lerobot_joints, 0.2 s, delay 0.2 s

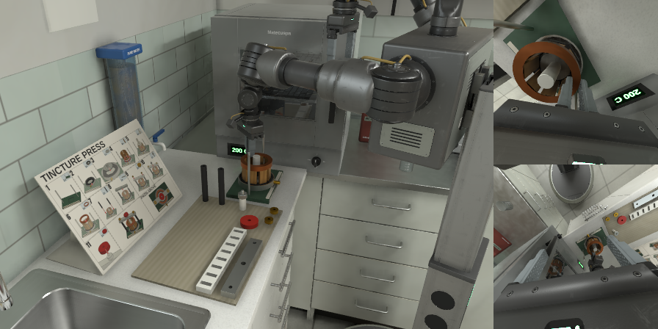R joints 141 7 -88 119 -67 47 -147, 316 -21 1386, 0 0 -100, 0 100 0, 110. L joints 92 -4 -118 60 -66 15 42, 597 36 1022, 0 0 -100, 90 -43 0, 13. Torso joints 908. Base. Camera -175 1094 1650, 53 -71 -46, -80 -60 0
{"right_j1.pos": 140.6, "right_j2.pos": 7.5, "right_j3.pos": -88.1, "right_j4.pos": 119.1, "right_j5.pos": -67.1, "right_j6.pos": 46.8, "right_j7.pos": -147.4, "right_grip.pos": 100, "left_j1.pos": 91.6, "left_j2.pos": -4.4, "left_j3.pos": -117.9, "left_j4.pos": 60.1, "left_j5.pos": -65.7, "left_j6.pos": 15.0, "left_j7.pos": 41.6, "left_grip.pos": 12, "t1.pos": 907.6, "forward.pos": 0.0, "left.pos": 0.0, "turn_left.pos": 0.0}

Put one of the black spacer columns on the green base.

{"right_j1.pos": 140.6, "right_j2.pos": 7.5, "right_j3.pos": -88.1, "right_j4.pos": 119.1, "right_j5.pos": -67.1, "right_j6.pos": 46.8, "right_j7.pos": -147.4, "right_grip.pos": 100, "left_j1.pos": 91.8, "left_j2.pos": -4.3, "left_j3.pos": -117.8, "left_j4.pos": 60.3, "left_j5.pos": -65.9, "left_j6.pos": 15.0, "left_j7.pos": 41.7, "left_grip.pos": 26, "t1.pos": 907.7, "forward.pos": 0.0, "left.pos": 0.0, "turn_left.pos": 0.0}
